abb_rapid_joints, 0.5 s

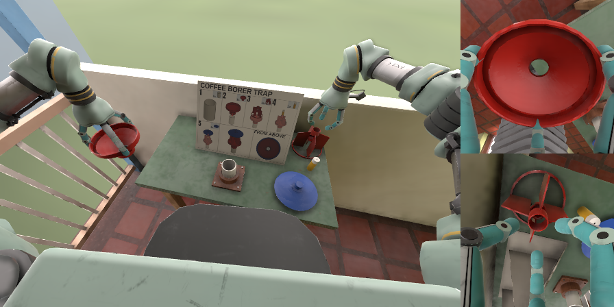R joints 95 36 -100 60 -115 104 14, 623 -322 963, 0 0 -100, -92 39 0, 51, tips 0 -34 147, 29 17 146, -29 16 146. L joints 76 69 -63 104 -142 136 -27, 431 425 1000, -5 1 -100, 98 -17 -5, 142, tips 0 80 146, 67 -37 147, -70 -40 146. Torso joints 370. Base. Camera 101 7 1396, 61 5 -79, 8 -100 0
T_ROB_R: MoveAbsJ [95.4,36.0,-100.4,60.3,-115.2,103.7,14.2], vmax, fine, tool0;
T_ROB_R: g_MoveTo 51.3;
T_ROB_R: Set_thumb [0.0,-33.8,146.7];
T_ROB_R: Set_index [29.2,17.1,146.2];
T_ROB_R: Set_middle [-29.0,16.4,146.2];
T_ROB_L: MoveAbsJ [76.1,68.8,-63.1,104.0,-141.7,136.1,-26.7], vmax, fine, tool0;
T_ROB_L: g_MoveTo 142.1;
T_ROB_L: Set_thumb [0.0,80.1,145.9];
T_ROB_L: Set_index [67.3,-37.4,146.9];
T_ROB_L: Set_middle [-70.2,-39.6,145.7];
Set_torso [369.7];
Set_base [0.0,0.0,0.0];

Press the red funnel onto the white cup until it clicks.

T_ROB_R: MoveAbsJ [95.5,36.0,-100.4,60.4,-115.2,103.8,14.2], vmax, fine, tool0;
T_ROB_R: g_MoveTo 51.8;
T_ROB_R: Set_thumb [0.0,-34.5,146.1];
T_ROB_R: Set_index [29.4,17.3,146.3];
T_ROB_R: Set_middle [-29.3,16.5,146.3];
T_ROB_L: MoveAbsJ [79.1,53.3,-66.3,115.1,-139.4,137.3,-0.5], vmax, fine, tool0;
T_ROB_L: g_MoveTo 127.5;
T_ROB_L: Set_thumb [-3.0,43.2,150.9];
T_ROB_L: Set_index [38.3,-20.4,150.9];
T_ROB_L: Set_middle [-25.2,-3.6,148.7];
Set_base [-0.1,0.0,0.0];
